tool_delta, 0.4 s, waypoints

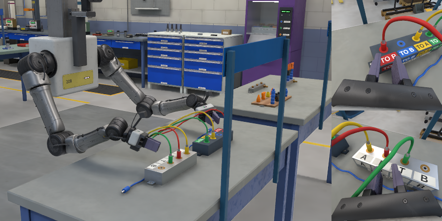R -34 548 1546, 92 35 -19, -13 -21 -97, 23. L 242 554 1936, 50 35 -80, -87 14 -48, 26. Base. Camera 1460, 0 25 97, 100 -1 0

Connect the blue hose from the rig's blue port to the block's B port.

R482554454523470466500 L496506445479462526500 B500500500
